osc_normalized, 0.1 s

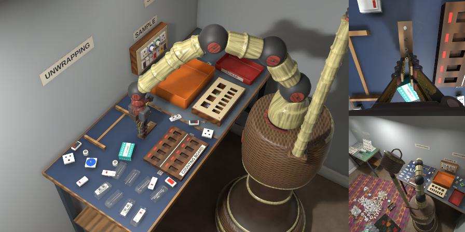R 681 130 41, 0 0 -100, -94 35 0, 8. Base. Camera 248 1228 1474, 16 -64 -75, -97 -24 0

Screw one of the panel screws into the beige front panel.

[0.002, -0.002, 0.014, 0.000, 0.000, 0.000, 1.00, 0.000, 0.000, 0.000]
